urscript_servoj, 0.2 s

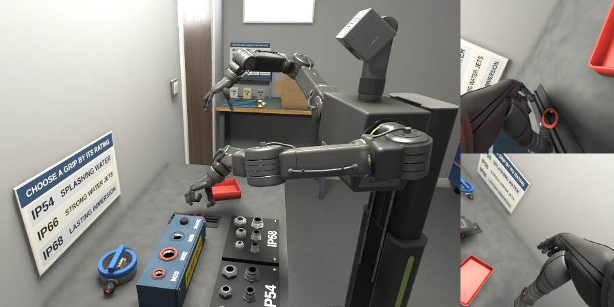R joints 4 109 14 120 95 -65 37, 447 -353 315, 0 0 -100, 100 0 0, 81, tips 13 -10 103, 18 89 104, 3 90 105, -11 90 102, -24 88 86. L joints 83 -7 -108 76 46 -76 76, 532 -114 29, 8 29 -95, -97 26 0, 32, tips 13 -8 92, 13 -70 92, 5 -37 62, -9 -34 55, -18 -33 50. Torso joints 754. Base. Camera 522 782 590, -10 -92 -38, -99 10 1
servoj([0.0747, 1.9085, 0.2467, 2.0913, 1.6562, -1.1312, 0.6386]) # right
rq_move(0) # right
set_thumb([0.013, -0.010, 0.103]) # right
set_index([0.018, 0.089, 0.104]) # right
set_middle([0.003, 0.090, 0.105]) # right
set_ring([-0.011, 0.090, 0.102]) # right
set_little([-0.024, 0.088, 0.086]) # right
servoj([1.4522, -0.1222, -1.8928, 1.3208, 0.7947, -1.3325, 1.3219]) # left
rq_move(153) # left
set_thumb([0.013, -0.008, 0.092]) # left
set_index([0.013, -0.070, 0.092]) # left
set_middle([0.005, -0.037, 0.062]) # left
set_ring([-0.009, -0.034, 0.055]) # left
set_little([-0.018, -0.033, 0.050]) # left
set_torso([0.754])
set_base([0.000, 0.000, 0.0000])

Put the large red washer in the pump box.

servoj([0.0747, 1.9090, 0.2472, 2.0907, 1.6572, -1.1315, 0.6380]) # right
servoj([1.4442, -0.1214, -1.8937, 1.3163, 0.7876, -1.3291, 1.3211]) # left
rq_move(154) # left
set_thumb([0.013, -0.010, 0.091]) # left
set_index([0.013, -0.069, 0.092]) # left
set_little([-0.018, -0.033, 0.049]) # left
set_base([0.000, 0.000, -0.0002])
